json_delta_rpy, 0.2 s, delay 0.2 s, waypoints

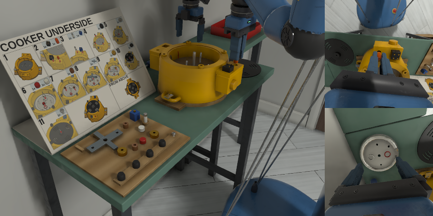R 549 -335 74, 0 0 -100, -98 21 0, 94. L 281 -56 145, 0 0 -100, 31 95 0, 12. Base. Camera 88 840 520, 38 -75 -54, -89 -45 0

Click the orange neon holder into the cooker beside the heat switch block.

{"right": {"position": {"x": 0.0, "y": -0.2, "z": -0.1}, "rotation": {"roll": -0.1, "pitch": -0.2, "yaw": -0.6}}, "left": {"position": {"x": -1.1, "y": 0.6, "z": -7.1}, "rotation": {"roll": 0.0, "pitch": 0.0, "yaw": 0.9}, "grip": 0.00}, "base": {"forward": 0.5, "left": -0.9, "turn_left": 0.0}}
